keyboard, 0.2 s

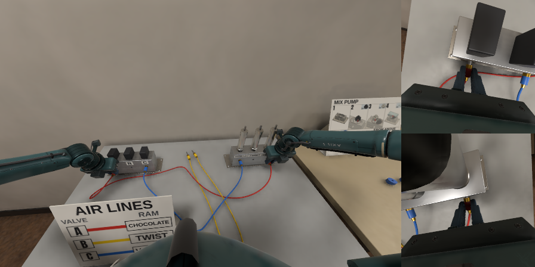R 339 521 425, -2 97 26, 100 -1 9, 14. L -399 521 365, -4 94 35, 100 1 8, 14. Base. Camera 580, 0 63 78, 100 0 0

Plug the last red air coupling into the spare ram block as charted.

R> a1 w7 x13 L> w7 x14
